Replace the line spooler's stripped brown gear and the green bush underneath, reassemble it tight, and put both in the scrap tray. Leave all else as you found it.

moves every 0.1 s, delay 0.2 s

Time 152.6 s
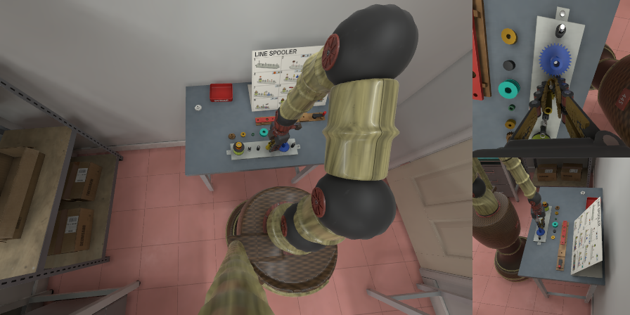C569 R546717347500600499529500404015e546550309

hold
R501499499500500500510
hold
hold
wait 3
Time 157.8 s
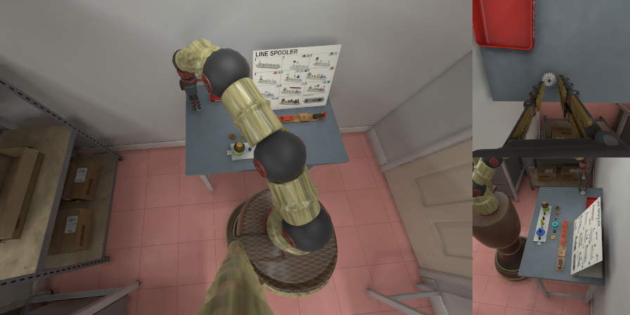C569 R448713410500600500516500401030e495586333

R502508501
R502504500
hold
hold
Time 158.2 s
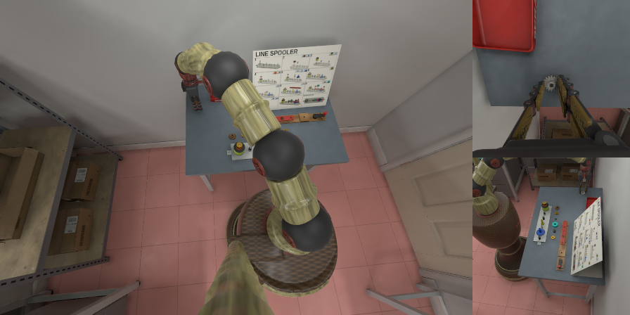C569 R448717411500600500516500401030e495590335

hold
R501498499500501500480
hold
hold
hold
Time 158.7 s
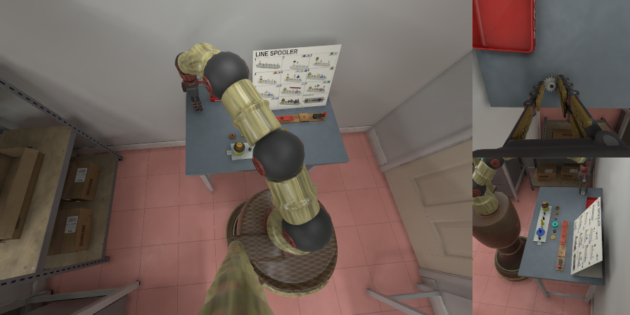C569 R449718411500600500515500401030e495590335

hold
hold
hold
hold
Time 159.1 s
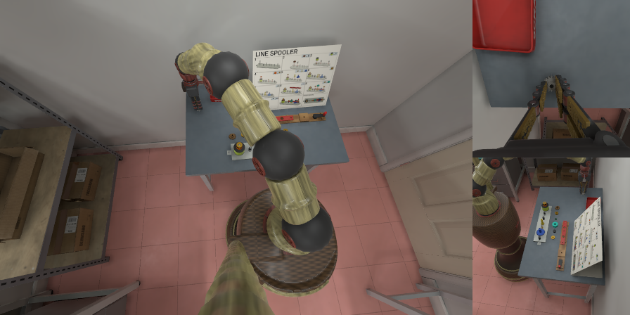C569 R449718411500600500515500401017e495590335

hold
hold
hold
hold
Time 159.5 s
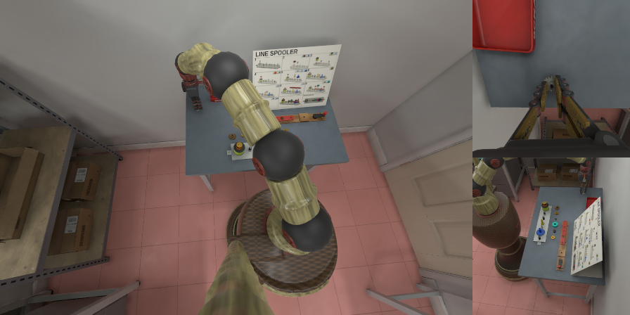C569 R449718411500600500515500401016e495590335

hold
hold
R501498498
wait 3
R501491499
R501482499
R501469499
R502462498
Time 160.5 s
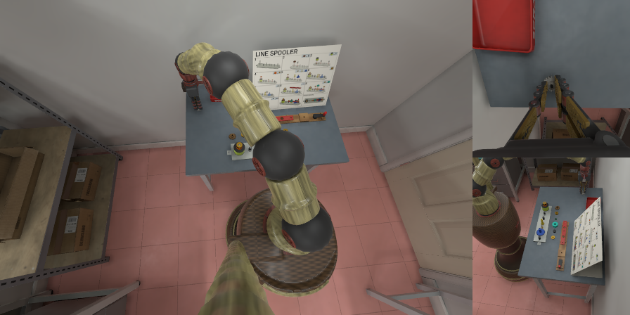C569 R449717410500600500515500401016e495589335

R503460498
R505464496
R513473491
R522482486
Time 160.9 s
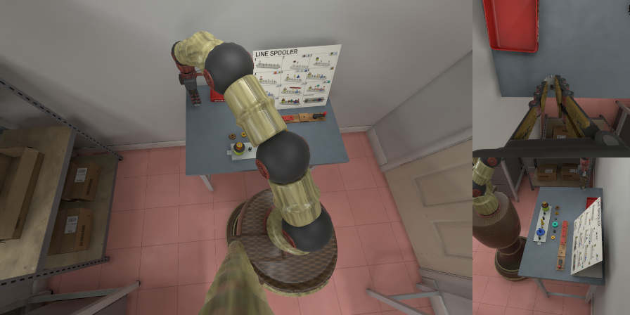C569 R449703410500600500515500401016e497581331

R531490481
R538495477
R543498473
R546498471
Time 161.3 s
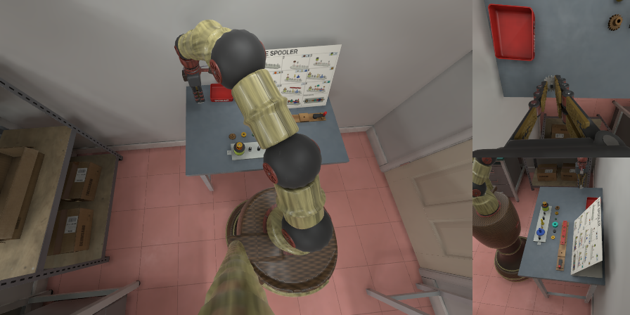C569 R457695405500600500515500401016e503570326

R548498470
R549498470
R548498470
R548499470
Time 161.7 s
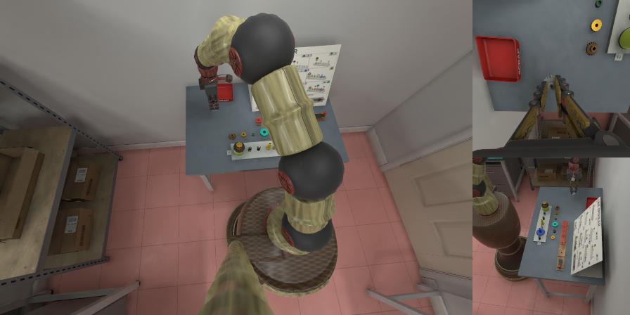C569 R476695393499600500515500401016e513559319

R549499470
R549498469
R548498469
R548498470
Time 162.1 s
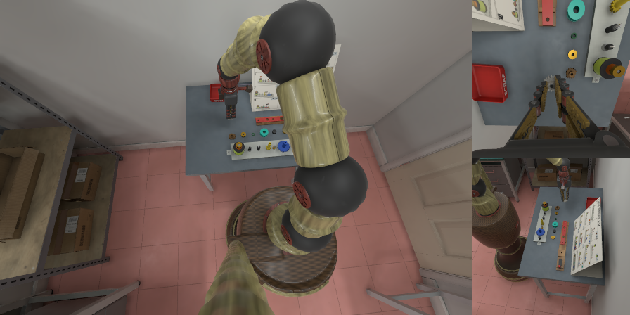C569 R496695381499600500515500401016e523551311

R548498470
R548498471
R549499470
R548499470
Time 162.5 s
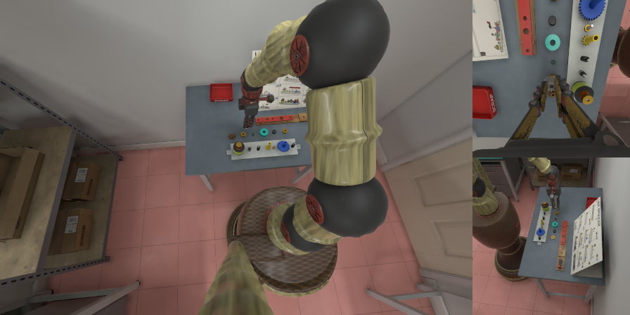C569 R517695368499600500515500401016e533544303

R544498473
R539499476
R533503481e512496498
R527508484
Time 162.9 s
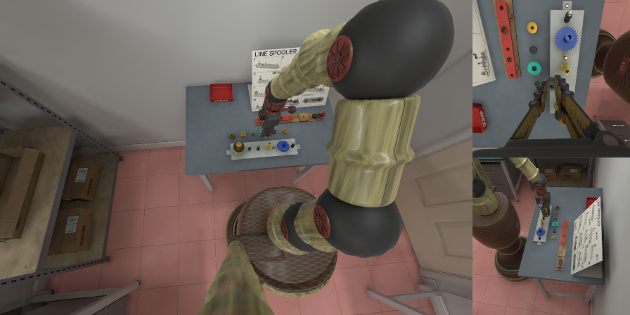C569 R536695355499600500515500401016e542540295

R518515490
R510521494
R505518498
R502512499
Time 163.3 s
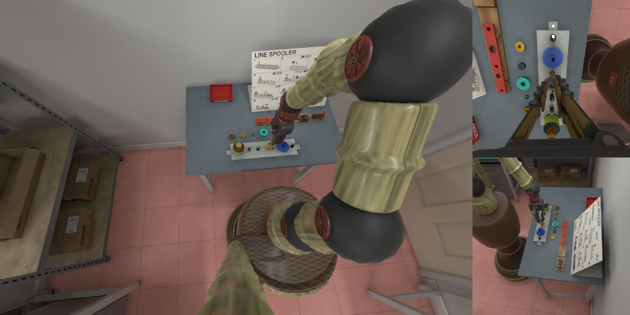C569 R547700349499600499515500401016e547541295

R500504499
hold
hold
R501499499
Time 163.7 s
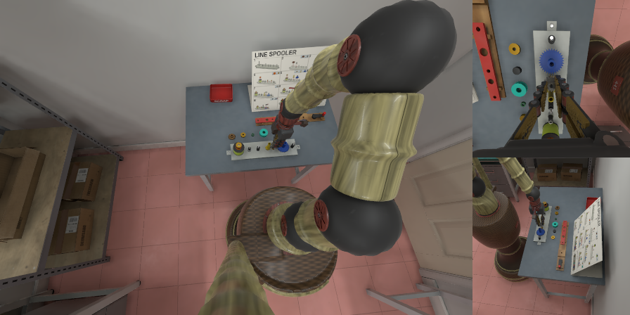C569 R548706348500600499515499401016e547544299

hold
hold
hold
R501499500
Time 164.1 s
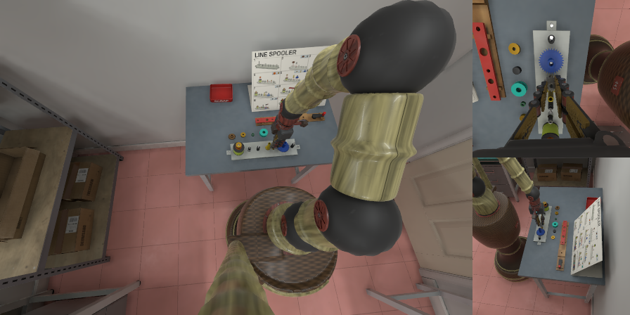C569 R548706348500600500515500401016e547544300

hold
hold
hold
R500499499500497500500
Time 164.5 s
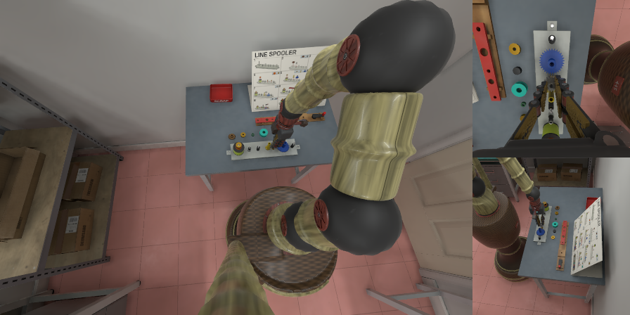C569 R548706348500600499515499401016e547544300

R500499499500493500500
R500498499500490500500
R500498499500489500500
R501500499500491500500
